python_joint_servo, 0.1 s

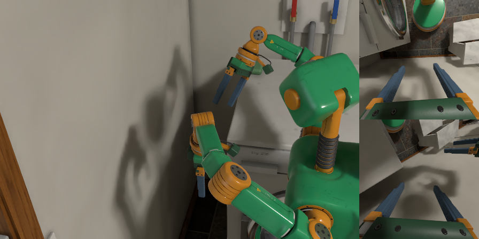R joints 5 115 16 79 -41 91 -148, 351 -316 985, 39 42 -82, 38 73 56, 80. L joints 124 0 -102 70 -53 84 -113, 359 -49 893, 3 -13 -99, -1 99 -13, 77. Torso joints 622. Camera 133 900 1827, 23 -77 -59, -97 -25 -6
right.servo_j([0.093, 2.014, 0.284, 1.372, -0.714, 1.587, -2.575])
right.gripper.move(0.080)
left.servo_j([2.172, 0.000, -1.780, 1.218, -0.920, 1.470, -1.971])
left.gripper.move(0.077)
torso.move(0.622)

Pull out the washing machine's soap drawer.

right.servo_j([0.021, 1.971, 0.301, 1.250, -0.651, 1.446, -2.489])
left.servo_j([2.108, 0.015, -1.797, 1.263, -0.978, 1.338, -1.958])
left.gripper.move(0.074)
